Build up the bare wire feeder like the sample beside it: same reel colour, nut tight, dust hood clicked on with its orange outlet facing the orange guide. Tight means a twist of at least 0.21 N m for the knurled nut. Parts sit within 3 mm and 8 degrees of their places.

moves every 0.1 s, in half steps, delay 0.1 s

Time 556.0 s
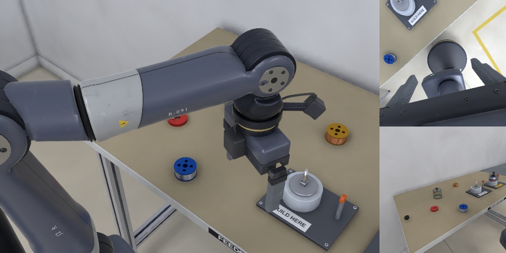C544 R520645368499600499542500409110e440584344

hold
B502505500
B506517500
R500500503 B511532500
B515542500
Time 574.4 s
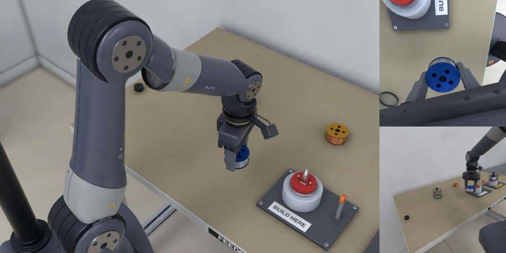C544 R523699429500600500456500410057e470588389

R594468466499464499500
R592470468499466499500
R591470466499466499500
R588474469500468500500
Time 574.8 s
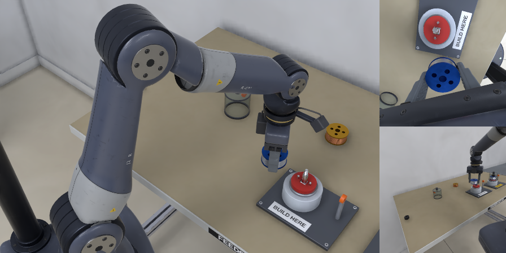C544 R544692423500600500480500402057e478590388

R581482470500470500500
R555502480500478497500
R530518489500484497500
R510516496
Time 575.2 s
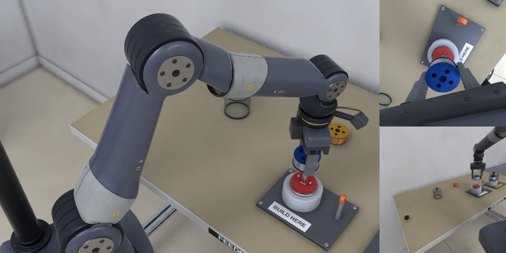C544 R558691418500600500500500400057e488594388

hold
hold
hold
hold
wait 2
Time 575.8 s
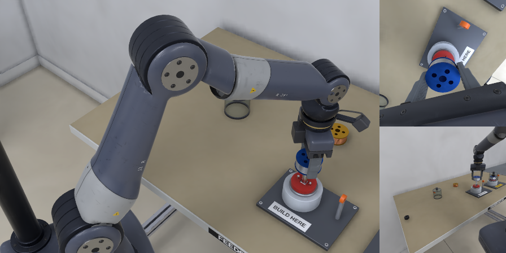C544 R559692417500600500502500400057e489595388

R497498497
hold
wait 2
R497512500
R497526500
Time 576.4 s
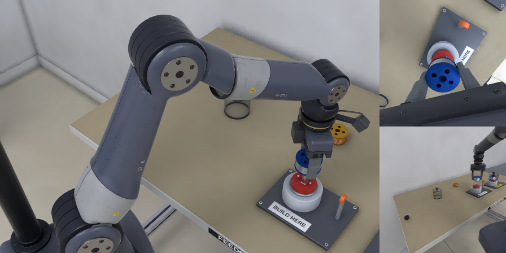C544 R559692417500600500502500400057e489595388

R499532499
R499532499
R499530499
R499530499
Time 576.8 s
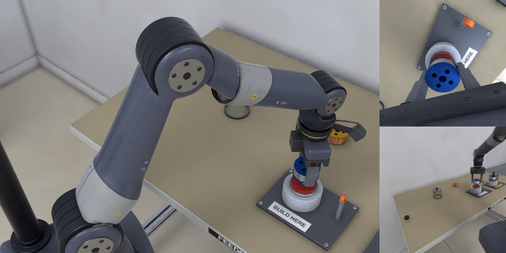C544 R559700417500600500502500400057e492597389

R499528499
R499522499
R499510499
R499502499
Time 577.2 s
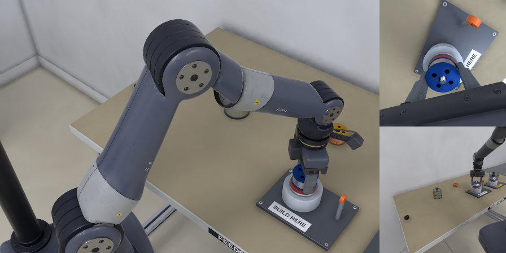C544 R559705417500600500502500400057e494599390

hold
R499500499
R499500499500500500513
hold
hold
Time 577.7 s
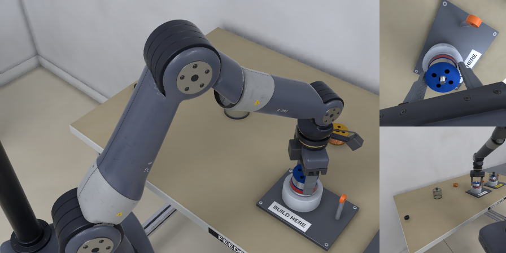C544 R559705417500600500502500400067e494599391

hold
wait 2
R499474499
R496448501500498500500
R484428515500486500500
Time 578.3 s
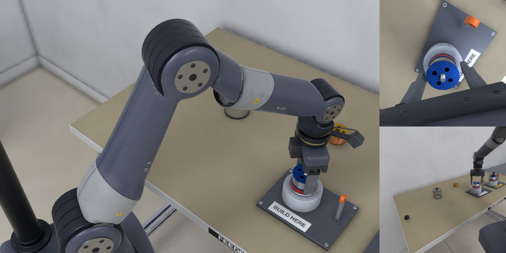C544 R559702417500600500502500400070e493598390

R466426534500474500482
R445452555500468500500
R429486570500466500500
R423508578500466500500
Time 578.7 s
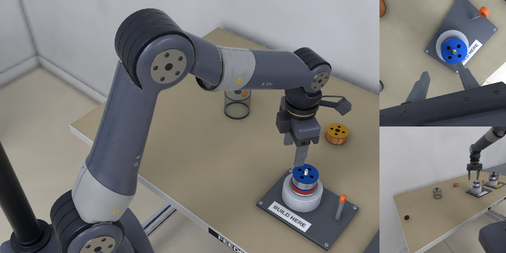C544 R550690426500600500521500402052e485593390

R423514578500466500500
R423516578500466500500
R424514577501466501500
R424514577501466501500
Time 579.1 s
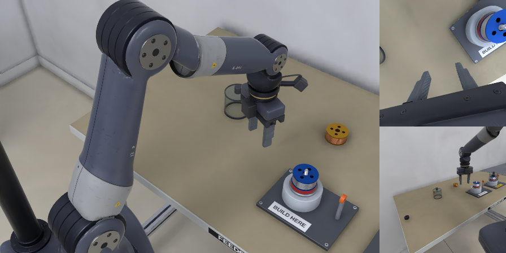C544 R533693443501600499545499411052e478592396

R423516579501466501500
R424516577501466501500
R426514576501466501500
R424514577500466500500
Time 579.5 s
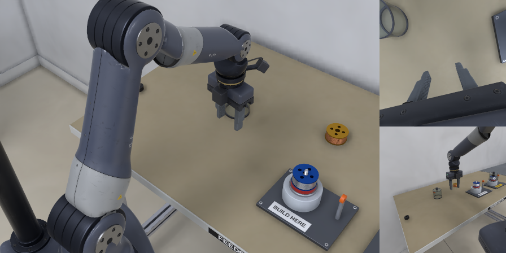C544 R519696459500600500565500424052e473593403

R423514579500466500500
R424516577501466501500
R424516577503466500500
R424514574503466500500
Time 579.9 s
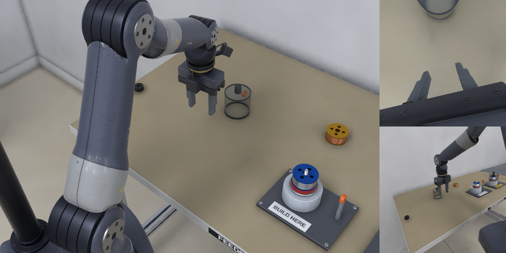C544 R500700478500600499584500445052e469596413

R423514576501466501500
R424514577501466501500
R424514577500466500500
R424514577500466500500
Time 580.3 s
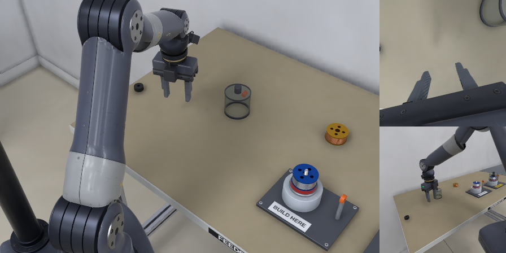C544 R483704495500600500595500469052e464601423

R424516577501466501500
R424516577501466501500
R426514576503466500500
R427512574503468500500
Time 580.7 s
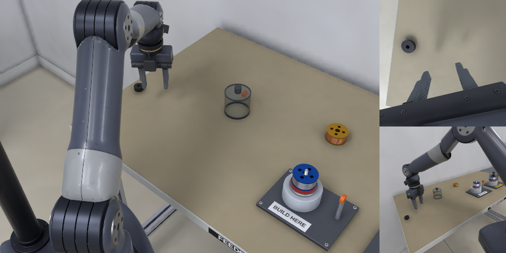C544 R469707510500600499600500490052e457610435

R432512568500470500500
R450510549500478500500
R467506532501484501500
R485500513
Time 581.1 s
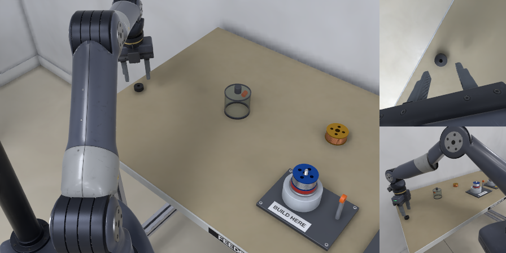C544 R454710525500600499599500513052e451621445

hold
hold
R501500499
R501502499
R504516499
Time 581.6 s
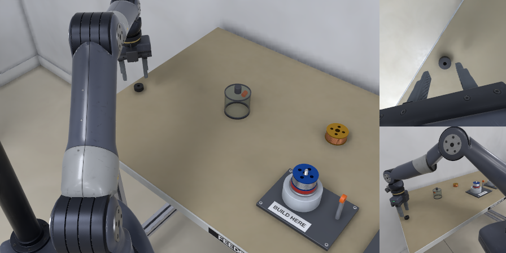C544 R453710526500600500599500515052e450623446

R507532499
R506540500
R503534500501500499500
R501530499
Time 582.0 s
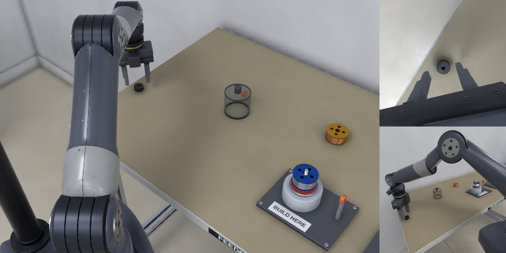C544 R454716526500600500599500515052e451625448

R500522497
R500512497
hold
hold
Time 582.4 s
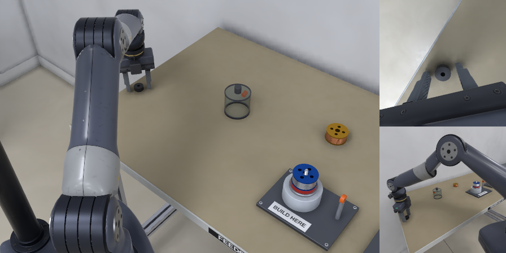C544 R454721526500600500599500515052e451627449

hold
hold
hold
R503498497
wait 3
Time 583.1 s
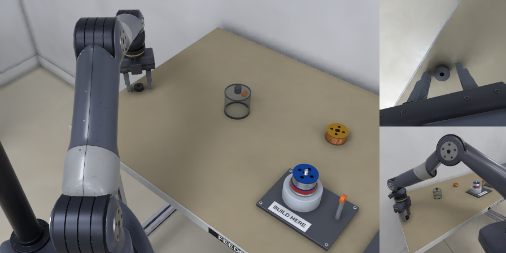C544 R454721526500600500599500515052e451627449

R499498499500500500460
R499498499500500500460
R500498497500500500460
R500498497500500500460
R500498497500500500467
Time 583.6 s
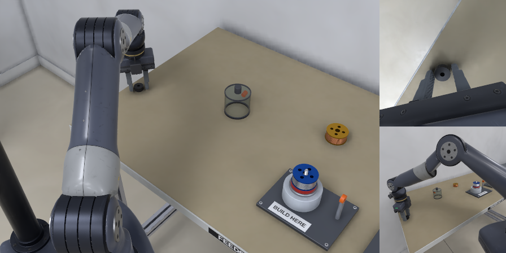C544 R454721526500600500599500515032e451627449

hold
hold
hold
R502476496500496500500
R508452490500490500500
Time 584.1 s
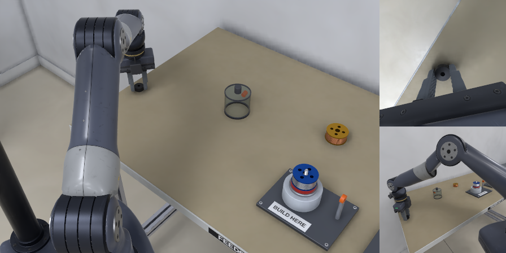C544 R454721526500600500599500516028e451627449

R525436471500480500500
R546440450500472500500
R563456432500470500500
R569474424500468500500
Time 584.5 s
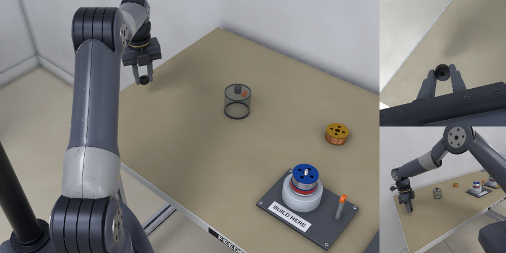C544 R460710521500600500596500529028e453618443

R573484420500468500500
R574486421499470499500
R576486420499468499500
R573486420499468499500
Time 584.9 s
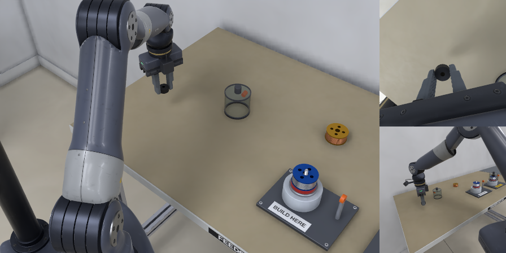C544 R477705502500600500585500553028e460607431

R573486420499468499500
R573486420499468499500
R573486420501470499500
R572486421501470499500
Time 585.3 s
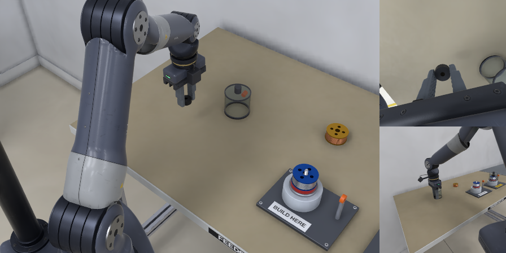C544 R492703487500600500572500570028e466600420

R572486421499468499500
R576486420499468499500
R573486420499470499500
R575486419499468499500
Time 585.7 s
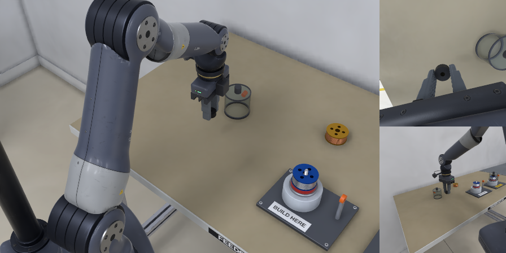C544 R510700469500600501551500586028e471595410

R573486420499468499500
R573486420499468499500
R573486420499468499500
R572486421499468499500
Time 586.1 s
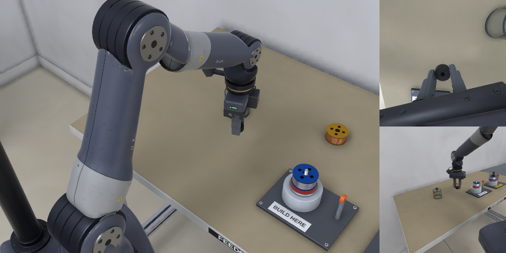C544 R525697452500600500529500596028e475593402

R575486419499468499500
R575486419500468500500
R572488421500470500500
R572488421499470499500
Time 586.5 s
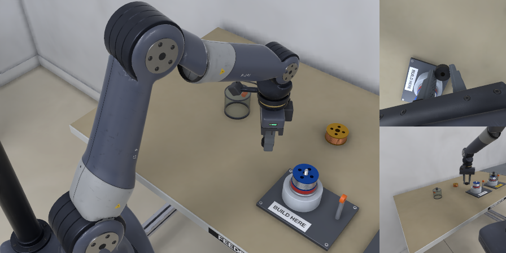C544 R542695435499600500506500600028e481593395

R567488425499470499500
R563488432499472499500
R548490448499478499500
R531494466499486499500
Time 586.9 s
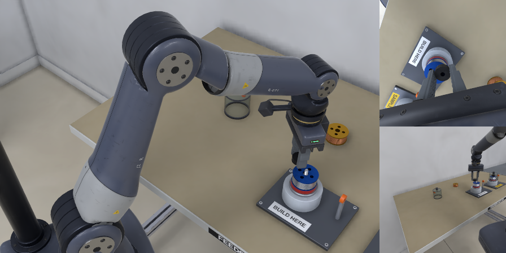C544 R555692422499600500487500599028e487594390

R514496482
hold
R499498499
hold
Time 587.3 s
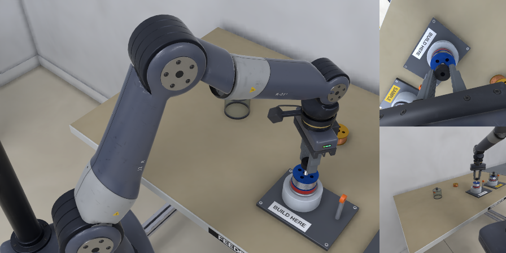C544 R559692417500600499481501598028e489595388

R499500499
R499506499
R497512500
R497514500
R499514499
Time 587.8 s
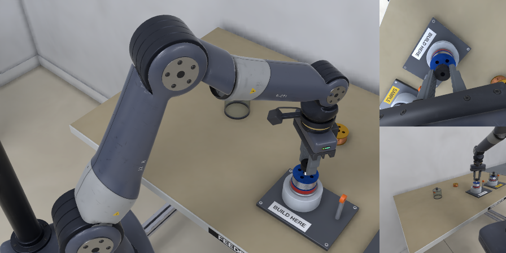C544 R559693417500600499481501598028e489595389

R499514499
R499512499
R499506499
hold
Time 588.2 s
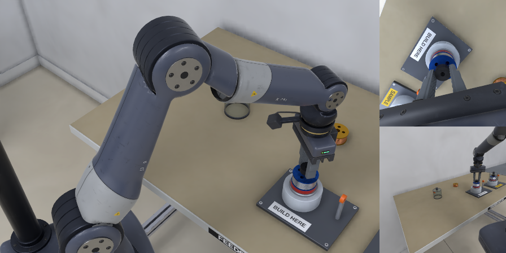C544 R559696417500600500481500598028e491596389

hold
R499502499501542499500
R499502499503586500500
R499502499503604500500
R499502499503608500500
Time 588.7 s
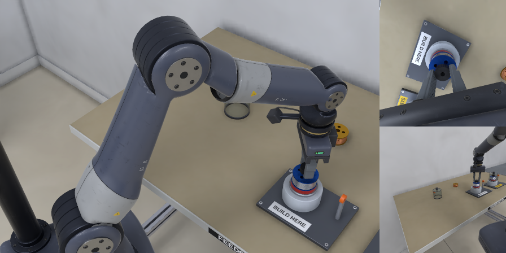C544 R559696417500600500510500599028e491596389

R499502499503608500500
R499502499503608500500
R499502499503606500500
R499502499503606500500
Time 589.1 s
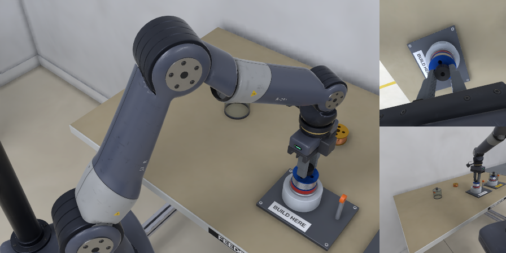C544 R559696417500600499578501562028e491596389

R499502499503606500500
R499502499503608500500
R499502499503608500500
R499502499503606500500
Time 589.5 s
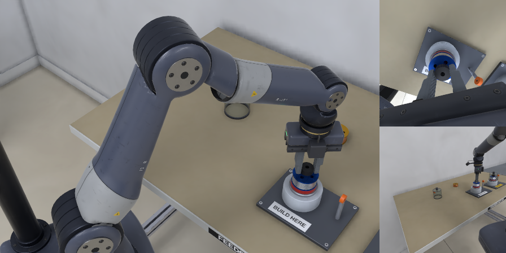C544 R559696417500600500599500489028e491596389

R499502499501606499500
R499502499501606501500
R499502499501606501500
R499502499503606500500
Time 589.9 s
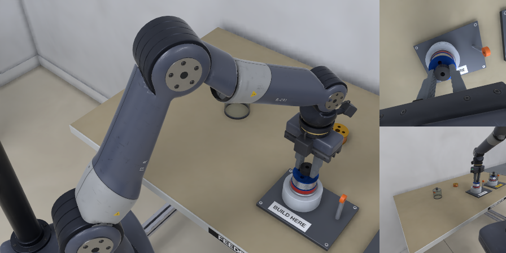C544 R559696417500600500562500422028e491596389

R499502499503608500500
R499502499503608500500
R499502499503606500500
R499502499503606500500
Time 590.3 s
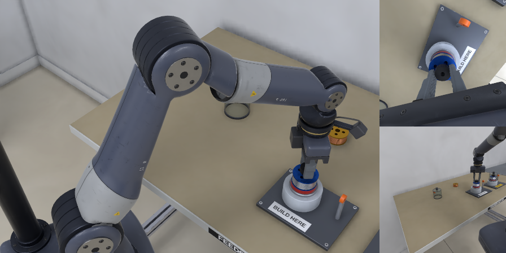C544 R559696417500600499498499400028e491596389

R499502499503606500500
R499502499503604500500
R499502499503608500500
R499502499503608500500
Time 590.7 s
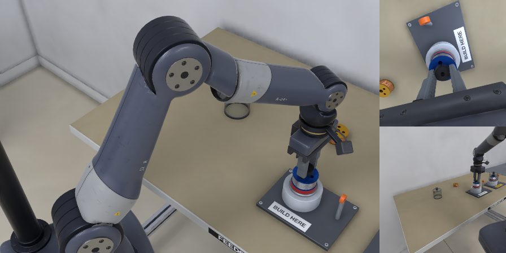C544 R559697417500600499422499437028e491596389

R499502499503608500500
R499502499503606500500
R499502499501606499500
R499502499501606499500
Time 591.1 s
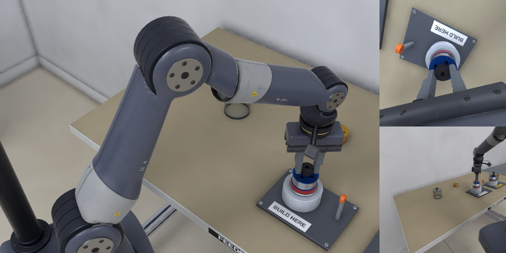C544 R559697417500600500401500512028e491596389

R499502499501606499500
R499502499501598499500
R499502499501564499500
hold
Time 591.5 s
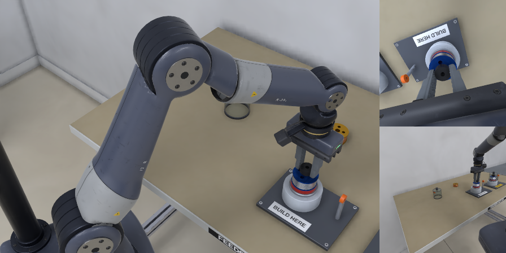C544 R559697417500600500436500577028e491596389

hold
hold
R499502499500500500510
R499502499500500500508
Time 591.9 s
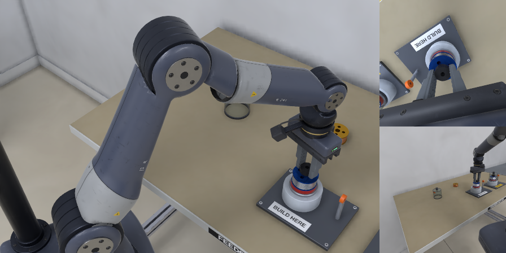C544 R559697417500600500444500583028e491596389

hold
hold
R499498499500478500500
R499498499500436500500
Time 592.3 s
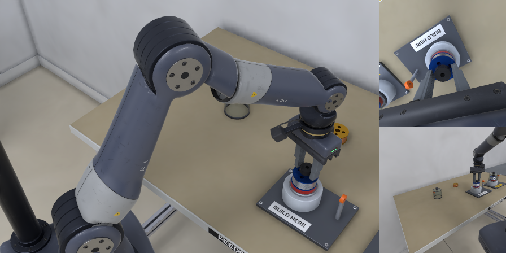C544 R559697417500600500444500583036e491596389

R499498499500406500500
R499498499500394500500
R499498499500396500500
R499498499500394500500
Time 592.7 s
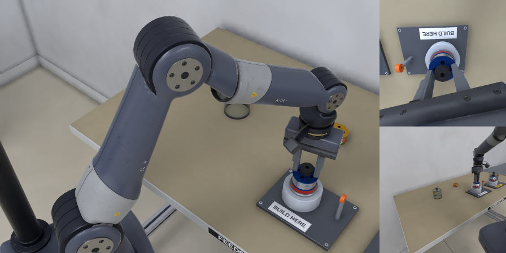C544 R559697417500600500411500546036e491596389

R499498499499394499500
R499500499500396497500
R499500499500396500500
R500498497500396500500
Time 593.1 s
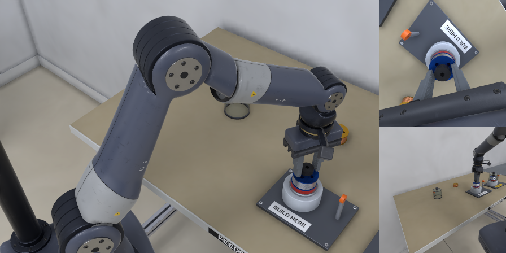C544 R559697417500600500405500468036e491596389

R500498500500396500500
R499498499499394499500
R499500499499396499500
R499498499500394500500
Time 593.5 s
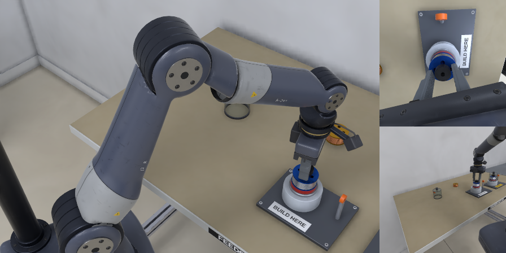C544 R559697417500600500454500411036e491596389

R499498499500394500500
R499498499499396499500
R499500499499394499500
R499500499499396499500
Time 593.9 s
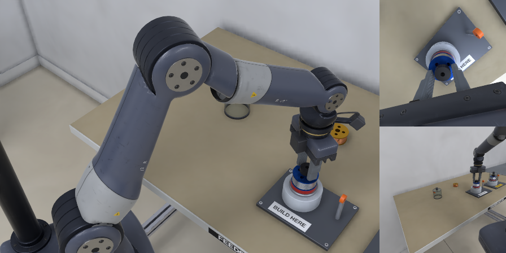C544 R559697417500600500531500405036e491596389

R499498499500394500500
R499498499500394500500
R499498499499396499500
R499498499499396499500
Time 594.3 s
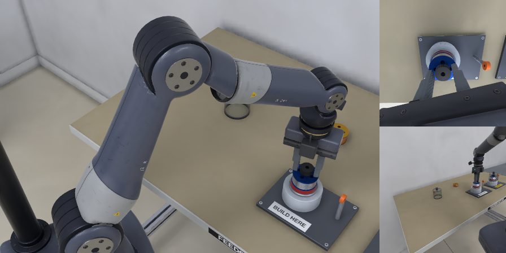C544 R559697417500600500593500464036e491596389

R499498499499396499500
R500500497499394499500
R499500499499394499500
R499498499500396500500
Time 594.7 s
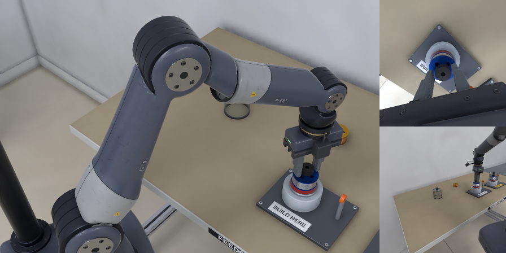C544 R559697417500600500591500541036e491596389

R500498500500394500500
R500498500499396499500
R499498499499420499500
R499498499500460500500
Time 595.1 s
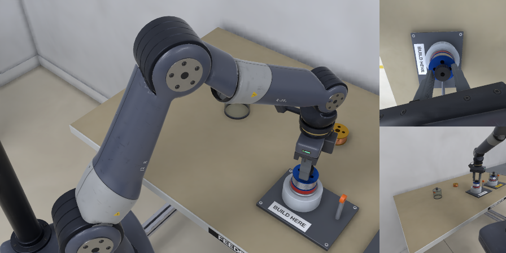C544 R559697417500600500536500593036e491596389

hold
R499500499
R499500499500500500485
hold
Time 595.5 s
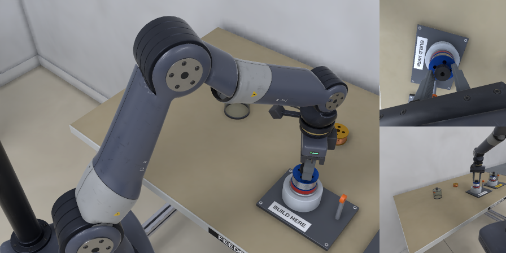C544 R559697417500600500519500598036e491596389

R499498499
hold
R499498499500524500500
R499498499500566500492
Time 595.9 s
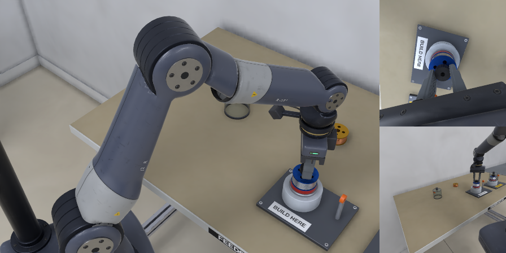C544 R559697417500600500519500598028e491596389

R499498499501594499500
R499498499503604500500
R499498499501604501500
R499498499501604501500
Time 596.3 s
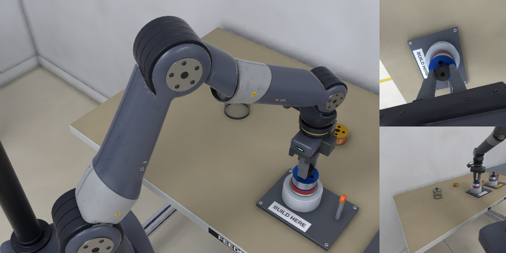C544 R559697417500600500572500569028e491596389

R499498499503604500500
R499498499503606500500
R499498499501604501500
R499498499500606500500
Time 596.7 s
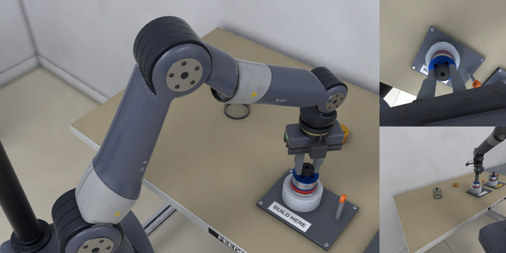C544 R559697417500600500600500508028e491596389

R499498499500606500500
R499498499501606501500
R499498499503604500500
R499498499503604500500
